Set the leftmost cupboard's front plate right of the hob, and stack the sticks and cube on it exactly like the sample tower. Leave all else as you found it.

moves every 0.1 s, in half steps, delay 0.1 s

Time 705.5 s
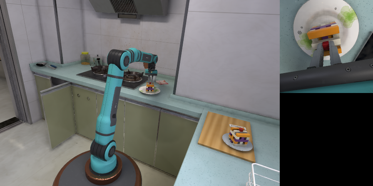C522 R530639639500600500400500501015

hold
hold
R498492498
R498486498
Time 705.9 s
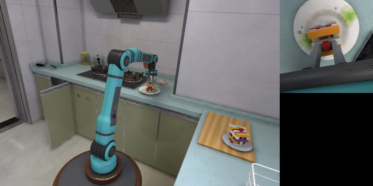C522 R530640639500600500400500501027

R499470496
R497452491
R499436482
R499426471
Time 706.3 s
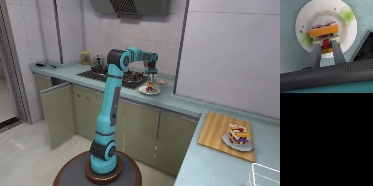C522 R530634638500600500400500501027

R500430465
R498442467
R498462475
R498480486
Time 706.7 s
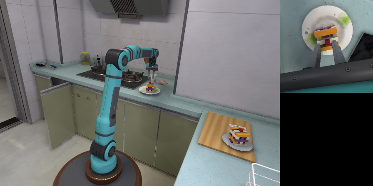C522 R530624633500600500400500501027

hold
hold
R498496498
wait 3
R485496483505498497500
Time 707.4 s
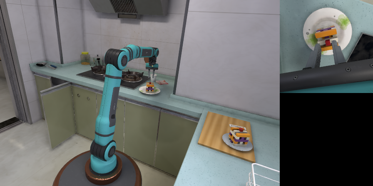C522 R530623632500600500400500501027

R467494466512496492500
R434492438523492486500
R403492418532488479500
R374500409539482476500
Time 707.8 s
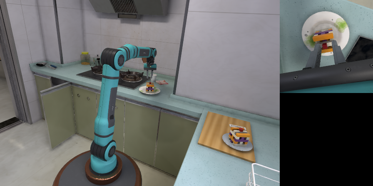C522 R522623625505599509400506498027

R353510409543476475500
R337524423545468475500
R324536437547464478500
R315548454544458481500
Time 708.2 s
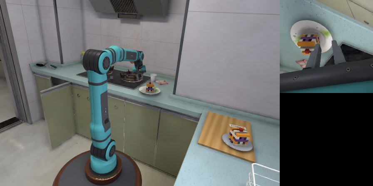C522 R498626613516593534403522486027

R309558469542456483500
R306564484539452486500
R304570496536450490500
R302574508532448493500
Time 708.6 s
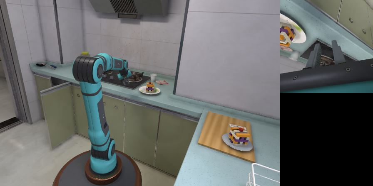C522 R468635609513581557412536469027

R302578516529448495500
R303580526525450496500
R303582533522450500500
R304584539520452501500
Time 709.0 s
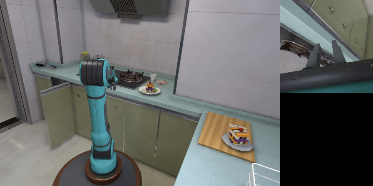C522 R437648613499572570424545453027

R305586545518454501500
R306586551518456501500
R305586557518458503500
R305588561517462505500
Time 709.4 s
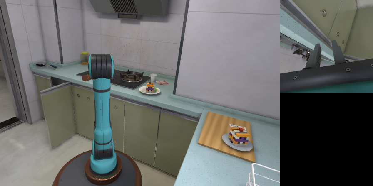C522 R408662621481564574437550441027

R304588565517464505500
R303586571517466505500
R304584575519468505500
R307582582521470508500
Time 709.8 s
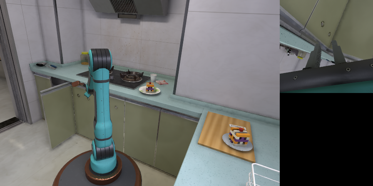C522 R382673631468558575446554435027

R313580585523472510500
R316576592524474512500
R321572595526476515500
R322568601529478517500
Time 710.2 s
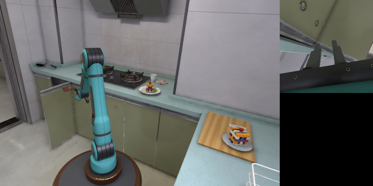C522 R350687646453545576454560435027

R325564606531480520500
R326558612535480522500
R327552616538482525500
R333542617540484525500
